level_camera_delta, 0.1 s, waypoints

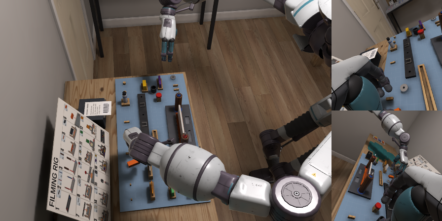R 25 982 1066, -4 98 -20, -16 -21 -97, 32, tips 21 31 154, 33 84 155, 9 84 154. L -97 1078 626, -2 100 4, 51 5 -86, 37, tips 22 -29 153, 34 -87 155, 9 -87 155. Base. Camera 1167, 1 79 61, 100 -1 0

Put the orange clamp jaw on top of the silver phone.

R501499500500500500501t500499500m500499500 L484515488500511501501t500500500m500500500 B500500500
